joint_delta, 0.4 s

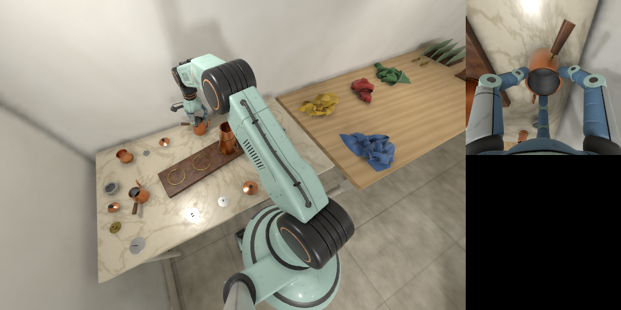R joints -9 55 59 -1 62 37, 643 107 85, -1 0 -100, 89 -45 -1, 54, tips 0 -34 147, 30 17 146, -31 18 146. Torso joints 315. Base. Camera 30 181 701, 47 -22 -86, -42 -91 0

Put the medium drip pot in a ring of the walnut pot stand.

R497461548504488441484t500528488i468482483m534480482 B500500500
